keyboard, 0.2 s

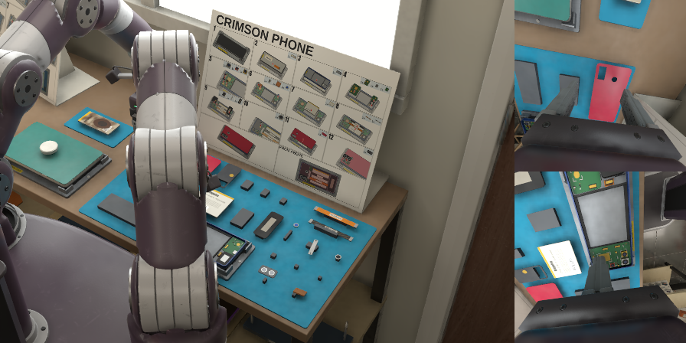R -135 1025 1010, 0 100 -1, -56 -1 -83, 0. L -202 999 1207, 0 100 0, 54 0 84, 78. Base. Camera 1066, 1 67 74, 100 -1 0

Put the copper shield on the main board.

R> d20 r5 s14 k2 e6 z29
